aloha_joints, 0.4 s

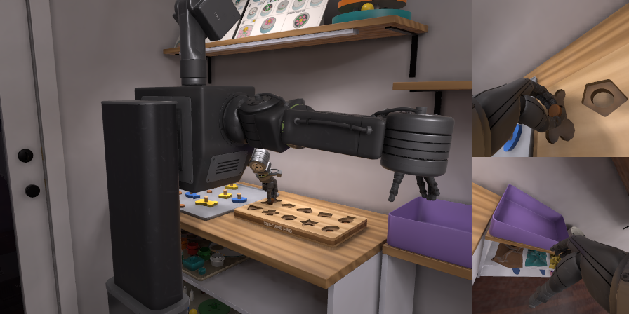R joints 113 97 -116 135 50 -77 74, 402 -400 218, 0 1 -100, 85 -52 0, 81, tips 13 -10 103, 18 89 104, 3 90 105, -11 90 102, -24 88 86. L joints 70 39 -97 87 35 -64 88, 599 200 47, 0 0 -100, -94 -33 -1, 20, tips 12 -23 105, 20 -56 105, 6 -55 105, -8 -36 48, -18 -34 44. Torso joints 817. Base. Camera -526 -718 480, 70 69 -18, 70 -71 -1
[1.230, 0.673, -1.691, 1.525, 0.608, -1.112, 1.531, 0.25, 0.012, -0.023, 0.105, 0.020, -0.056, 0.105, 0.006, -0.055, 0.105, -0.008, -0.036, 0.048, -0.018, -0.034, 0.044, 1.971, 1.699, -2.029, 2.355, 0.878, -1.350, 1.292, 1.00, 0.013, -0.010, 0.103, 0.018, 0.089, 0.104, 0.003, 0.090, 0.105, -0.011, 0.090, 0.102, -0.024, 0.088, 0.086, 0.817, 0.000, 0.000, 0.000]

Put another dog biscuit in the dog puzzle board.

[1.215, 0.666, -1.691, 1.506, 0.597, -1.097, 1.535, 0.06, 0.013, -0.033, 0.102, 0.019, -0.052, 0.104, 0.005, -0.050, 0.103, -0.009, -0.037, 0.047, -0.018, -0.035, 0.043, 1.971, 1.699, -2.029, 2.355, 0.878, -1.350, 1.292, 1.00, 0.013, -0.010, 0.103, 0.018, 0.089, 0.104, 0.003, 0.090, 0.105, -0.011, 0.090, 0.102, -0.024, 0.088, 0.086, 0.817, 0.000, 0.000, 0.000]
